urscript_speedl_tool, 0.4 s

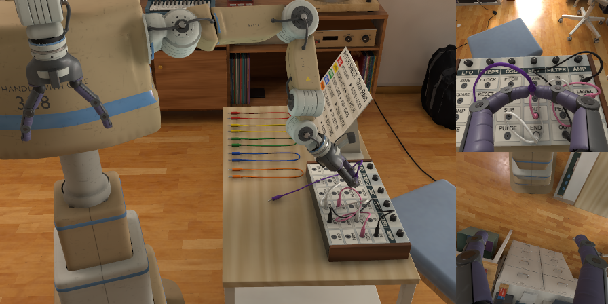R -309 493 806, 0 100 0, 96 0 28, 126, tips 0 -74 146, 0 74 147. L 337 851 1099, 69 72 3, 4 0 -100, 5, tips 0 11 130, 0 -10 131. Base. Camera 1732, -1 57 82, 100 2 0

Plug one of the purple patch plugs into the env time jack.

speedl(in_tool([0.000, 0.000, 0.000, 0.00, 0.00, 0.00]), a=5) # right
rq_move(0) # right
set_thumb([0.000, 0.000, 0.000]) # right
set_index([0.000, 0.000, 0.000]) # right
speedl(in_tool([-0.048, 0.006, 0.072, 0.00, 0.07, -0.01]), a=5) # left
rq_move(255) # left
set_thumb([0.000, 0.000, 0.000]) # left
set_index([0.000, -0.002, 0.003]) # left
set_base([0.000, 0.000, 0.000])
